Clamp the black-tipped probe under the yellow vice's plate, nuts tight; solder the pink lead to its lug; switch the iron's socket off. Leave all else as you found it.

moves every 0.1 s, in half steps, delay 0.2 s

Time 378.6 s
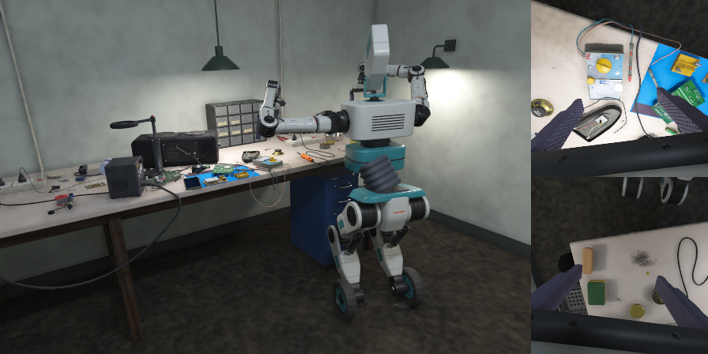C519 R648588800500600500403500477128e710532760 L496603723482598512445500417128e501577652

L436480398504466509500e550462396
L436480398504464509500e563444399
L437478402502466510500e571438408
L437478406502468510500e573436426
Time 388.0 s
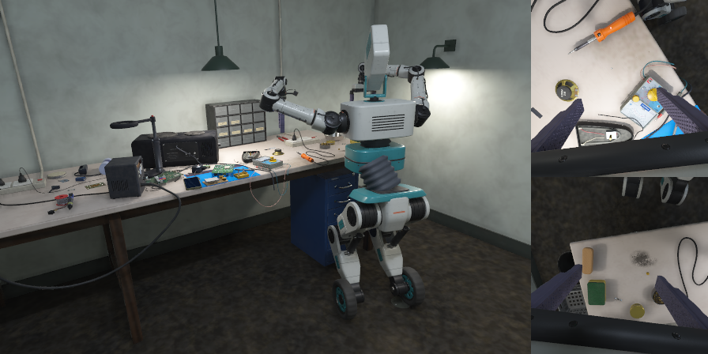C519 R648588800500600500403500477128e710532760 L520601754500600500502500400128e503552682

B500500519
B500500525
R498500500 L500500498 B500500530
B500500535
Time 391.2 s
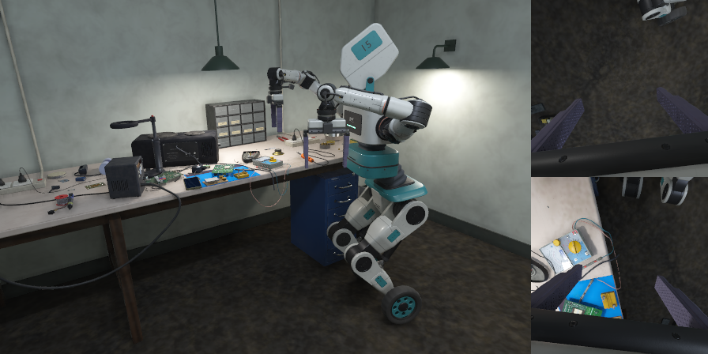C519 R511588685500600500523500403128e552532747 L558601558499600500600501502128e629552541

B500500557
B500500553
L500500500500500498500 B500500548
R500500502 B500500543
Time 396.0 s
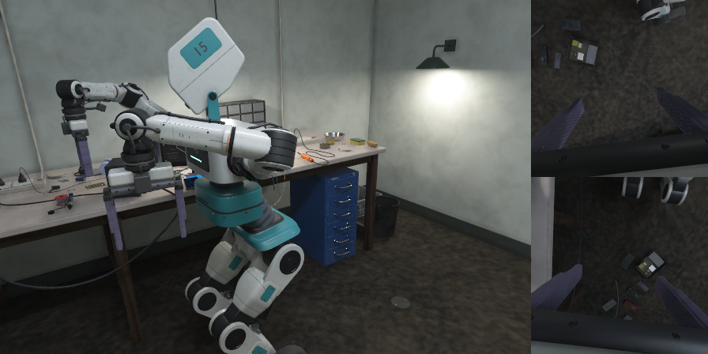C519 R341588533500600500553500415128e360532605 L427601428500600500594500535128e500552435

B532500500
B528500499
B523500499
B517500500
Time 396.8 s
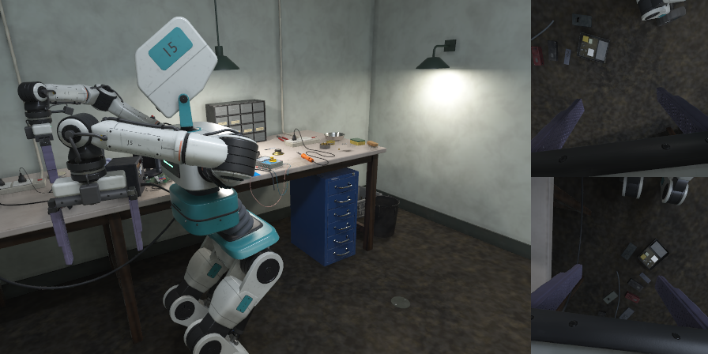C519 R324588522500600500553500415128e342532594 L410601417500600500594500534128e482552424

hold
hold
hold
R500498500 L500498500
R500490500e500490500 L500490500e500490500
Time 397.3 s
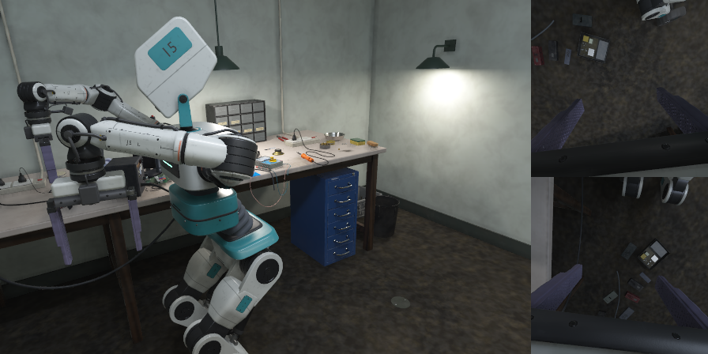C519 R324588522500600500553500415128e343532594 L410601417500600500594500534128e483552424

R500476500e500476500 L500476500e500476500
R500464500e500464500 L500464500e500464500
R500454500e502458498 L500454500e498458500
R500448500e502456498 L500448500e498456500
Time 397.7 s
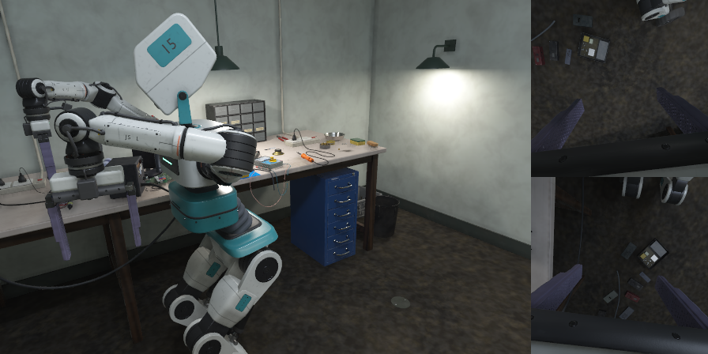C519 R324583522500600500553500415128e343528594 L410596417500600500594500534128e482547424

R502454500e500458500 L500454500e498456500
R500460500e500458500 L500460500e500458500
R500460500e500458500 L500458500e500458500
R500458500e500458500 L500458500e500458500
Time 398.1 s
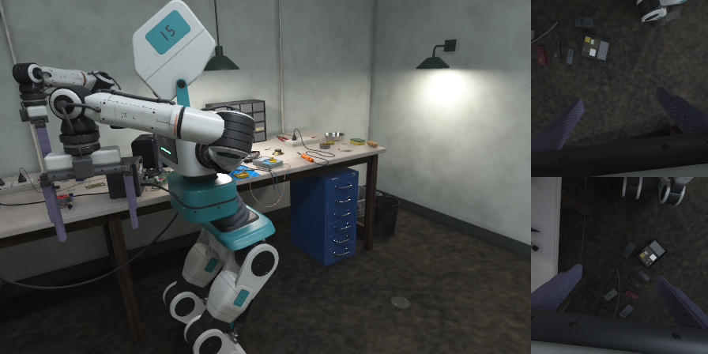C519 R324574522500600500553500415128e343520593 L410587417500600500594500534128e482540424

R500460500e500460500 L500460500e500458500
R500462500e500460500 L500462500e500460500
R500462500e500460500 L500462500e500460500
R500460500e500460500 L500460500e500460500
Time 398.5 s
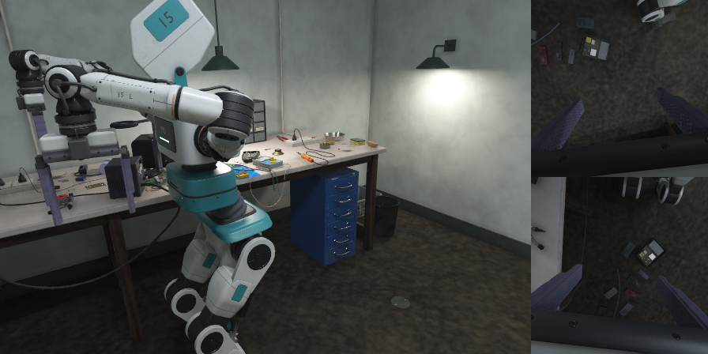C519 R324564522500600500553500415128e343509593 L410577417500600500594500534128e482528424

R500458500e500460500 L500458500e500460500
R500462500e500460500 L500462500e500462500
R500472500e497464503 L500472500e502466500
R500486500e497476503 L500486500e504478499
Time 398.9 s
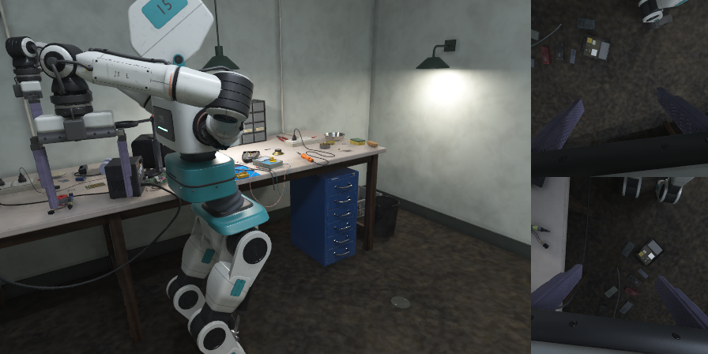C519 R324556522500600500553500415128e343502594 L410569417500600500594500534128e482522424

hold
hold
L500500500
hold
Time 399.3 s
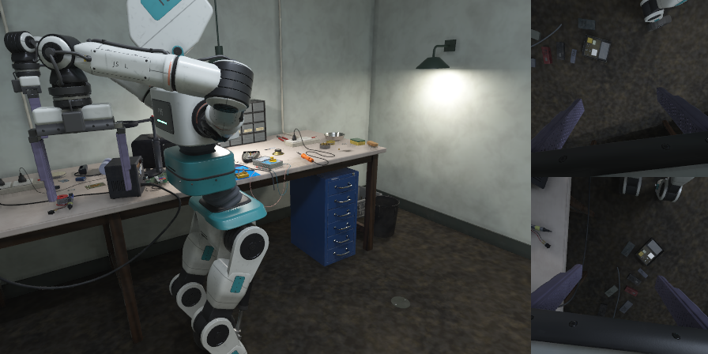C519 R324553522500600500553500415128e342497594 L410566417500600500594500534128e482517424

hold
R492508512
R481522533
R467538555500502500500
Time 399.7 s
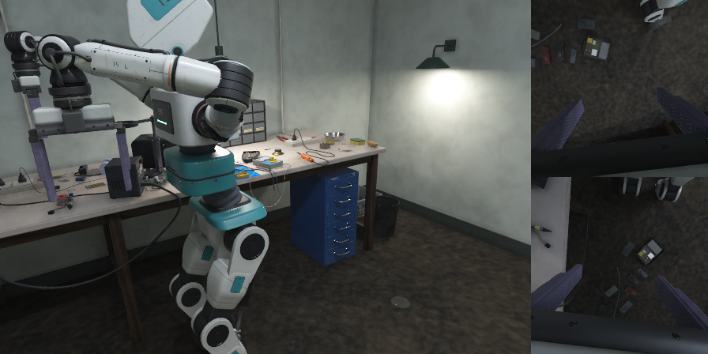C519 R324554523500600500553500415128e342498595 L410566417500600500594500534128e483517424

R457550571500506500460
R451558583500518500460e490530572
R450560585500530500460e494530573
R448560588500538500460e497532568
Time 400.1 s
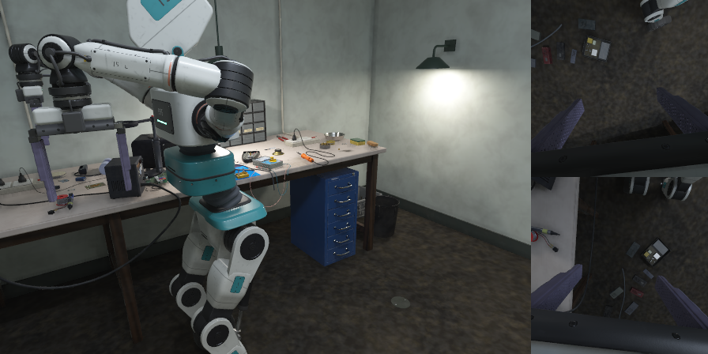C519 R315564537500600500548500412114e339504608 L410566417500600500594500534128e483517424

R448562588500540500478
R448562588500540500500
R448560588502540500500e499550558
R448560588502540500500e500554553
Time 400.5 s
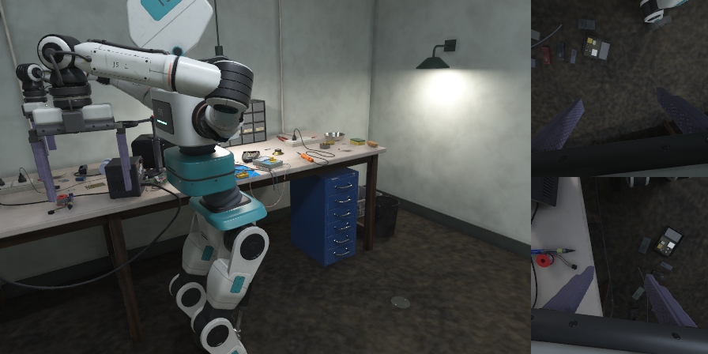C519 R303578557500600499520499402078e339512624 L410566417500600500594500534128e483517424

R448560586500540500500e503552549
R448560586500540502500e506550544
R448560588502540502500
R448562588502540502500
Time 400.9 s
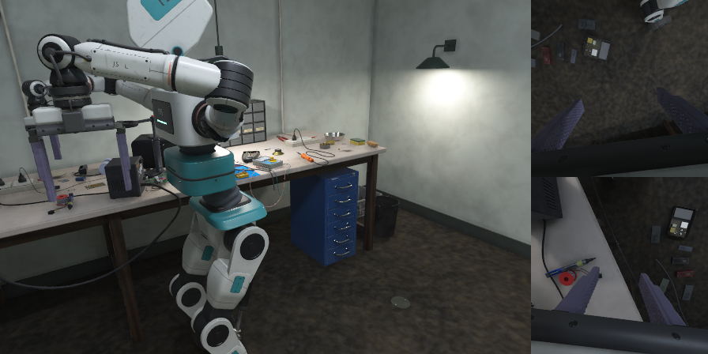C519 R292591576500600499489499401070e339524634 L410566417500600500594500534128e483517424

R448562588500540502500
R448560588500540502500
R448560588500540500500
R450560585500540500500
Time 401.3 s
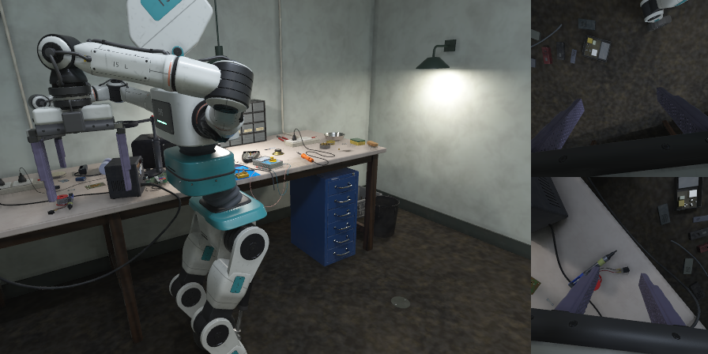C519 R281605595500600500460500409070e341531640 L410566417500600500594500534128e483517424

R451560581500538502500
R459560565502532502500
R471562545502524502500
R485558524500516502500
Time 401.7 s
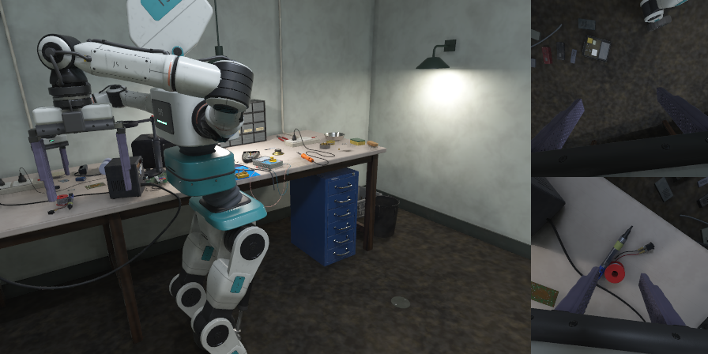C519 R271618613501600500435500424070e339536639 L410566417500600500594500534128e483517424

R494550508
R498532498
R500512498
R500502500
